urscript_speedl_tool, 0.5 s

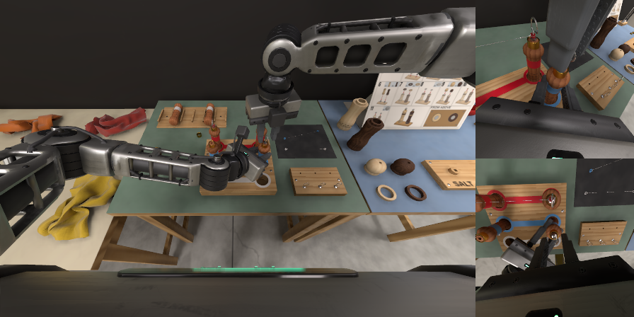R 80 322 300, 4 100 1, 98 -4 20, 26. L 79 397 301, 62 47 63, 71 0 -70, 27. Base. Head 0 55. Camera 486, 0 82 57, 100 0 0

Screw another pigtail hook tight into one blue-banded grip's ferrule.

speedl(in_tool([0.000, 0.001, -0.004, 0.04, 0.05, -1.75]), a=5) # right
rq_move(194) # right
speedl(in_tool([0.000, 0.000, 0.000, 0.00, 0.00, 0.00]), a=5) # left
rq_move(255) # left
set_base([0.000, 0.000, 0.000])
set_head([0.00, 0.00])
